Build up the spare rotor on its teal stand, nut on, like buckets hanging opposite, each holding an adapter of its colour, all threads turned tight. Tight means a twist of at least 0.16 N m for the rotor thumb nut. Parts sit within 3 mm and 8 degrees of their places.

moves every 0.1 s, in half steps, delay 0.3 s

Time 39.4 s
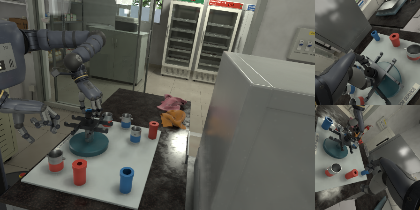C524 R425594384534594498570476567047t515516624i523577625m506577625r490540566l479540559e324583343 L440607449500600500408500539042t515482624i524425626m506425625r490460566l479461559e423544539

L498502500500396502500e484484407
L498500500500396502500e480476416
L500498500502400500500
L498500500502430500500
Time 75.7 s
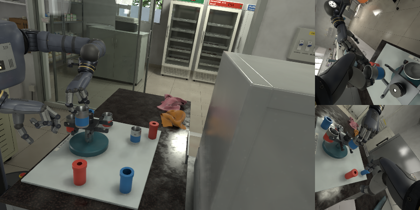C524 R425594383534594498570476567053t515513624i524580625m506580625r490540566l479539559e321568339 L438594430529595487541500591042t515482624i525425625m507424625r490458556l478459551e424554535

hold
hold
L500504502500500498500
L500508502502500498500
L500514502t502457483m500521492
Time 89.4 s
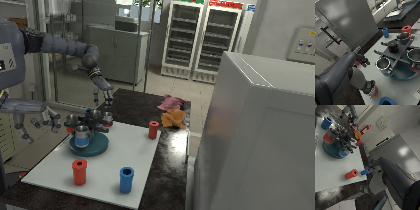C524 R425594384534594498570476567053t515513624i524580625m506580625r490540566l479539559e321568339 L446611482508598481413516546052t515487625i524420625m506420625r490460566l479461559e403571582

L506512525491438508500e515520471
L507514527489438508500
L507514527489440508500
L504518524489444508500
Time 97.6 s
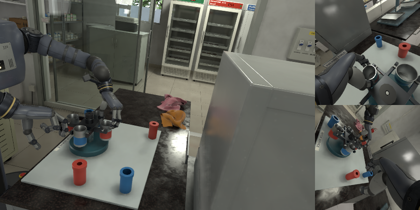C524 R431600386534594497561480577060t515510624i524585625m506584625r490540566l479539559e327572340 L459615446486596474414500550047t514486625i524423625m506424625r490457556l478458551e418580547

R549554524486462502500 L470444540501530482500t501500500i499500500m500499500r500502506l500501503
R536540518490474500500 L454468563502542475500r500501504l501502506
R523524514494486499500 L444494576503552471500t500498500i500501500
R509512507496494501500 L440510577505556469500r500500502l500500503
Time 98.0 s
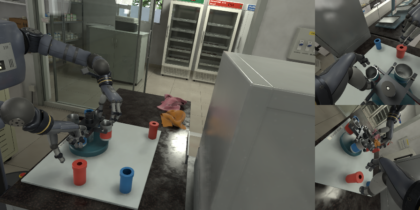C524 R443615392532595497531492595061t515509624i524585625m506585625r490540566l479539559e347582348 L458607449489596476418505557056t515490625i524418625m506418625r490459558l478458553e419577549

R502502502 L443516572507556470500t500499500r500500502l500500502e454488589
L445518570509556472500r500500502e453482581
L445516570511556472500r500500502
L446518574516556473500r500500502
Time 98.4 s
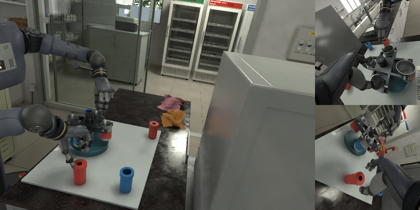C524 R448619395532595496521497598061t515509624i524585625m506585625r490540566l479539559e355584353 L446606465503598481449518584053t515488625i524420626m506419625r490460563l478460558e411575569

L446522574516554475500r500500502
L447530570516548477500
L454538563515542481500
L469540542512530488500
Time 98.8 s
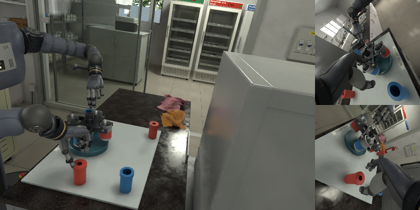C524 R448619394532595496521497598061t515509624i524585625m506585625r490540566l479539559e355584353 L435609481518597486492515599053t515487625i524420626m506419625r490460565l478460559e401571585

L485538519509518492500
L497524505506510497500
L500508500
hold
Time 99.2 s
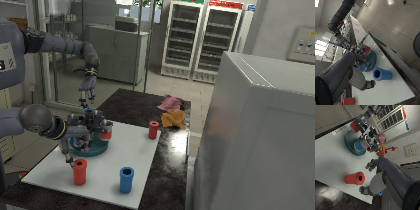C524 R448619395532595496521497598061t515509624i524585625m506585625r490540566l479539559e355584353 L426617493527596489520505598053t515487625i524420626m506419625r490460566l478460559e391569594

hold
hold
R500510500
R500522498
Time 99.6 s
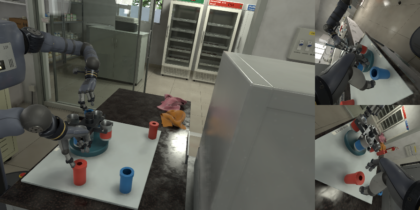C524 R448619394532595496521497598061t515509624i524585625m506585625r490540566l479539559e355584353 L426619493527596490523503597053t515487625i524420626m506419625r490460566l478460559e391570594

R500530500
R500530500
R500524500
R500516500e496500499
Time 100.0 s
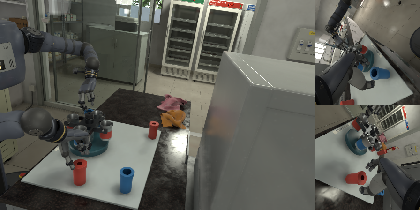C524 R448622394532595496521497598061t515509624i524585625m506585625r490540566l479539559e355585354 L426619493527596490523503597053t515487625i524420626m506419625r490460566l478460559e391570594

R500508502
R500502500
hold
hold
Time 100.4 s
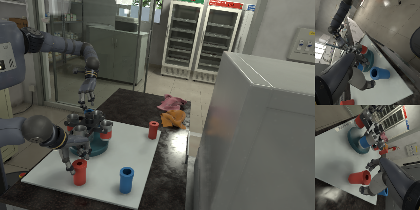C524 R448627394532595496521497598061t515509624i524585625m506585625r490540566l479539559e354587354 L426619493527596490523503597053t515487625i524420626m506419625r490460566l478460559e391570594

Rt500508500i500491500m500492500
Rt500512500i500487500m500488500
Rt500512500i500488500m500488500
Rt500510500i500488500m500488500
Rt501507499i499497500m500498499
Rt502525494i499491498m500491497r500500497l500500498
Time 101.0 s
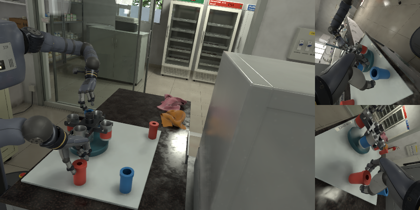C524 R448627394532595496521497598048t515515625i524577625m506578625r490540566l479539559e354587354 L426619493527596490523503597053t515487625i524420626m506419625r490460566l478460559e391570594

Rt504541486i498484495m499485493l501500497
Rt504542484i498480494m499481492r500500497
R500492500t505543483i497476493m499476491r500500497l501501497
R500478500r500500497
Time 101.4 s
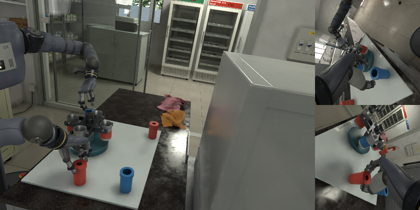C524 R448627394532595496521497598042t515517625i524574626m506575625r490540565l479539559e354587354 L426619493527596490523503597053t515487625i524420626m506419625r490460566l478460559e391570594

R501458504r500500497l500500498
R502440510r500500497l500500498
R505430528
R511426553m500477492r500501498l500501498
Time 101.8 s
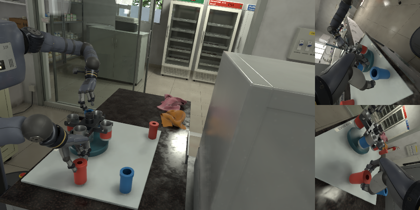C524 R448625394532595496521497598040t515519624i524574625m506575625r490540561l479540555e355586354 L426619493527596490523503597053t515487625i524420626m506419625r490460566l478460559e391570594

R515430577
R518438592
R519442600t504543483r499501498l500501499e554476533
R521444600
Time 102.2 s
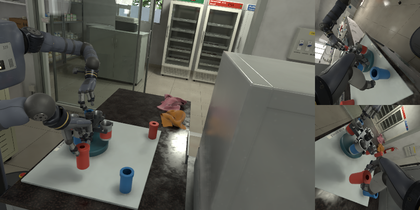C524 R449611401532595496521497598040t515519625i524574625m506575625r490540558l479540553e359581354 L426619493527596490523503597053t515487625i524420626m506419625r490460566l478460559e391570594

R521446598502500498500
R518448596r500502499
R517458588
R515474577
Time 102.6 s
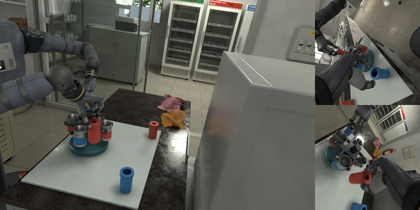C524 R453598422532595496521497598040t515519625i524574625m507575625r490541557l478541551e371576362 L426619493527596490523503597053t515487625i524420626m506419625r490460566l478460559e391570594

R512494557
R507514531
R502518512
R500510502
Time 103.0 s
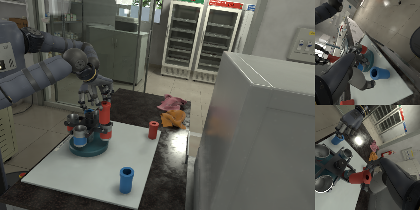C524 R457589441532595497521496598040t515519625i524574625m507575625r490543556l478542551e382572373 L426619493527596490523503597053t515487625i524420626m506419625r490460566l478460559e391570594

hold
hold
R498504498500500502500
R497508494501500504500
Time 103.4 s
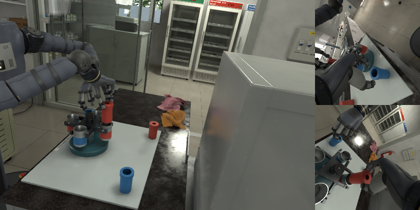C524 R459592446532595497521496598040t515519625i524574625m507575625r490543556l478542551e384573376 L426619493527596490523503597053t515487625i524420626m506419625r490460566l478460559e391570594

R499514494
R500518498
R500528500
R498536502e493512495
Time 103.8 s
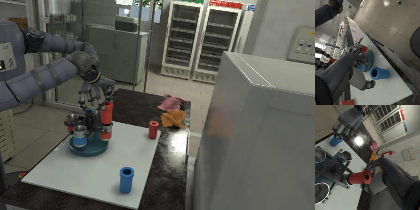C524 R458593445531595497521496598040t515519625i524574625m507575625r490543556l478542551e384574376 L426619493527596490523503597053t515487625i524420626m506419625r490460566l478460559e391570594

R498542500
R500544500
R500544500
R498542502
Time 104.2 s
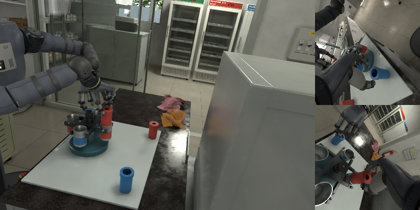C524 R458599445531595497522496598040t515519625i524574625m507575625r490543556l478541551e382576375 L426619493527596490523503597053t515487625i524420626m506419625r490460566l478460559e391570594

R500532502
R500520500
R498508500
hold
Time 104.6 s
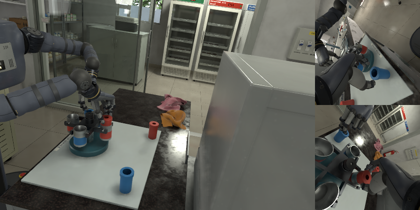C524 R458609445531595497521496598040t515519625i524574625m507575625r490543556l478541551e381581375 L426619493527596490523503597053t515487625i524420626m506419625r490460566l478460559e391570594

hold
hold
R500502500t502523495i499488498m499488497 L500510500t500504500i500496500m500496500
Rt501500500i500499500m500499500 L500522500
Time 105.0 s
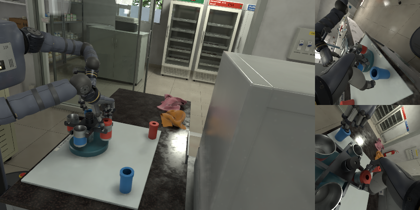C524 R458612446531595497521496598040t515519625i524574625m507575625r490543556l478541551e380583376 L426619493527596490523503597053t515487625i524420626m506419625r490460566l478460559e391570594

Rt500499500i500501500m500501500 L500528500i500496500
R500498500t500498500i500503500m500503500 L500530500
R500486500t500498500i500504500m500504500 L500524500
R502470498t500492500i500508500m500507500r500499502l500499502 L500516500
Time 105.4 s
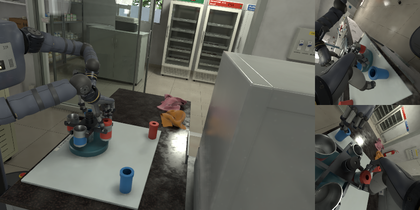C524 R458612446531595497521496598043t515517625i524574626m507575626r490543556l478542551e380583376 L426622493527596490523503597059t515490625i524416626m506416625r490460566l478460559e391571593

R509454484500504500500m500507500r500497503l500499504 L500508500
R519452466498508500500t500496500i499503500m500502500r500499505l500499503
R532478440498512498500r500499503l501499505
R547508417500514498500t500502500r500500502l501499504
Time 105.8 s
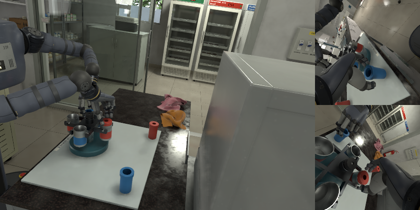C524 R459607445531595497522496598055t515512625i524581626m507582626r490542557l478541552e381581376 L426627493527596490523503597061t515491625i524415626m506415625r490460566l478460559e391573593

R551526408500516498500r500500502l501499504
R550534410500518498500r500500502l500500502
R550534412499520496500r500500502
R550532412499520496500r500500502l500500501
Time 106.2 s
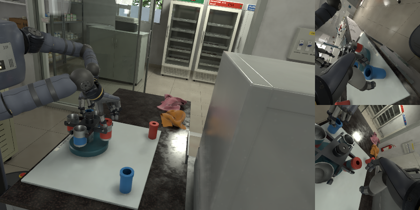C524 R467604430531595493531497595057t515510625i523583626m507582626r490541561l479539558e381578373 L426627493527596490523503597061t515491625i524415626m506415625r490460566l478460559e391573593

R550532410497518496500r500500502
R548534413497516496500r500500502e510492509
R544528424499514496500
R536524435499510496500
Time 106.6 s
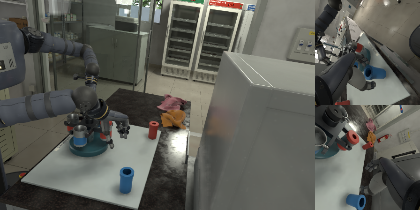C524 R478612410531594489545496589056t515511625i523583626m507582626r490541564l478539560e380579373 L426627493527596490523503597061t515491625i524415626m506415625r490460566l478460559e391573593

R527518453500506498500
R519512468498504498500
R509504484
R501500496500502500500
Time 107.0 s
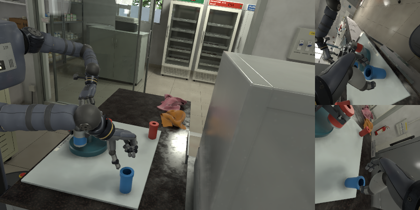C524 R487618394532594485552495585056t515511625i523583626m507582626r490541565l478539560e383577376 L426627493527596490523503597061t515491625i524415626m506415625r490460566l478460559e391573593

hold
R500500500
hold
hold
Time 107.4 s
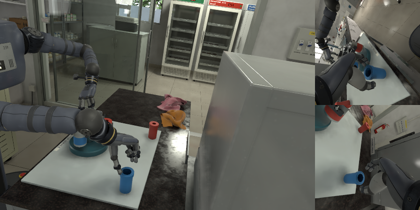C524 R489619391532593485554496584056t515511625i523583626m507582626r490541565l478539560e385576379 L426627493527596490523503597061t515491625i524415626m506415625r490460566l478460559e391573593

Lt500496500i500504500m500504500
Lt500488500i500512500m500512500
Lt500488500m500512500
L500502500t500489500i500512500m500512500
Lt500494499i500503499m500502499
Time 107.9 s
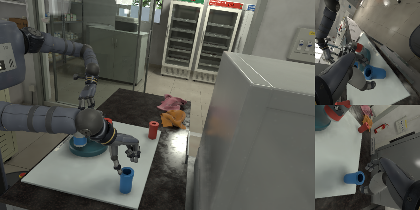C524 R489619391532593484554496584056t515511625i523583626m507582626r490541565l478539560e385576379 L426627493527596490523503597056t515489625i524417626m506418625r490460566l478460559e391573593

L500502500500498500500t502477495i499510498m500509497r500500498l500500498
Lt504461487i498517495m500516493r500500497
Lt505458484i497521494m500520492l501500497
L498498500t505457483i497524493m500523492r500500497
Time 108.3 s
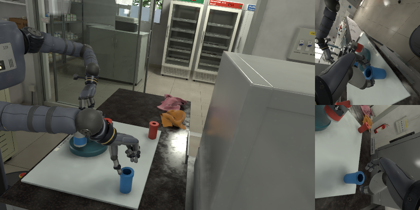C524 R489619391532593484554496584056t515511625i523583626m507582626r490541565l478539560e385576379 L426627493527596490523503597043t515483625i524425626m506425626r490460566l478460559e391573593

L498486500r500500497l501499498
L500470500r500500497l500499498
L502452500r500500497l500500498
L502434498l500500498e506476501
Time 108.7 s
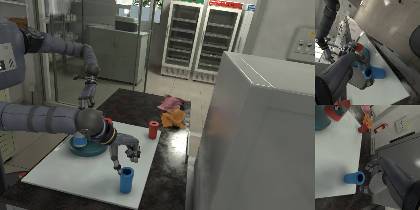C524 R489619391532593484554496584056t515511625i523583626m507582626r490541565l478539560e385576379 L426627493527596491522503597040t515480624i524425625m507426625r490460562l479460556e391573593

L505416491r500499497l500499498e514468498
L509402484
L519402468
L532410450r500499499l500499498
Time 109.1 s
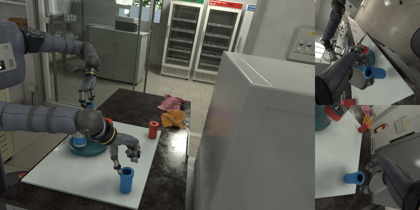C524 R489619391532593484554496584056t515511625i523583626m507582626r490541565l478539560e385576379 L427615493528596490522503597040t515481624i525425625m507426625r490460559l479460553e392570594

L543434432
L550458423
L546474427r499499499
L539486441
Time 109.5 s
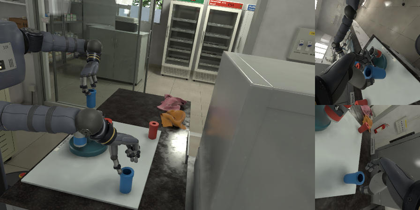C524 R489619391532593484554496584056t515511625i523583626m507582626r490541565l478539560e385576379 L432594484528596490522503597040t515481624i525425625m507426625r490459557l478458551e400564587

L526502461e522496464
L512514478
L505512491
hold
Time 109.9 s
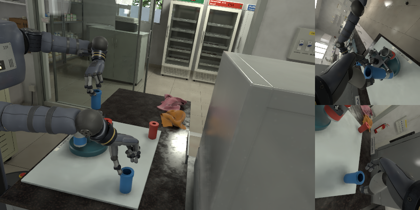C524 R489620391532593484554496584056t515511625i523583626m507582626r490541565l478539560e385576379 L442590469527596491522503597040t515481624i525425625m507426625r490458556l478458551e413563571

hold
hold
L500504502500502500500
L502508502t506457483r500499500
L502512500
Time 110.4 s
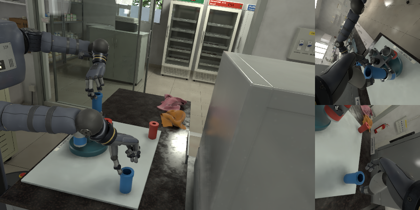C524 R489620391532593484554496584056t515511625i523583626m507582626r490541565l478539560e385576379 L443592468527596491522503597040t515481624i525425625m507426625r490458556l478458550e414564568

L500518500
L498528500
L498536500
L500542500
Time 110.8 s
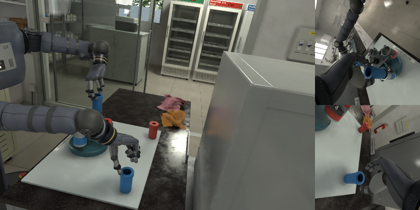C524 R489619391532593484554496584056t515511625i523583626m507582626r490541565l478539560e385576379 L443594468527596490523503597040t516481625i525425625m507426625r490457556l478458550e414564568

L500544500
L500544500
L500540500
L498532500
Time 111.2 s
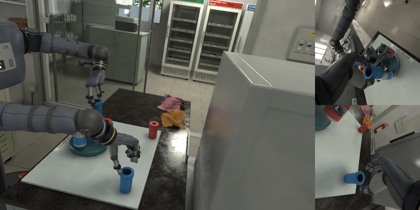C524 R489619391532593484554496584056t515511625i523583626m507582626r490541565l478539560e385576379 L443601468527596490523503597040t517481625i525425625m507426625r490457556l478458550e413568569

L498522500
hold
hold
hold
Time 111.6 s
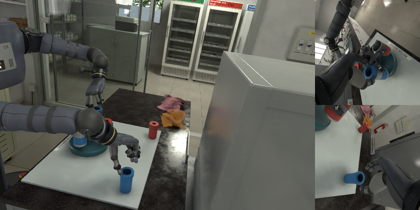C524 R489619391532593484554496584056t515511625i523583626m507582626r490541565l478539560e385576379 L443610468527596490523503597040t517481625i525425625m507426625r490457556l478458550e412572569

R500510500t500498500i500502500m499503500 L500500500t502467489i497518496m499517494
R500520500 Lt501488498i499506499m500506499
R500528500 Lt500501500i500499500m500499500
R500530500 L500498500t500502500i500498500m500498500
